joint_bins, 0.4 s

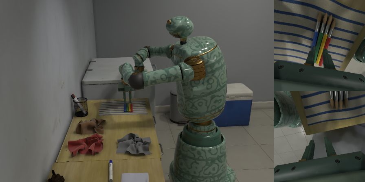R joints 91 56 -80 137 122 -117 29, 390 -208 830, 0 -1 -100, 100 -1 0, 30. L joints 97 6 -90 91 116 -108 28, 481 -38 799, -1 0 -100, -100 1 1, 22. Torso joints 189. Base. Camera 491 1752 1482, -4 -94 -33, -100 5 -3

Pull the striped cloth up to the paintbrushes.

126 122 125 127 124 129 133 70 131 138 126 149 130 129 138 63 128 128 128 128
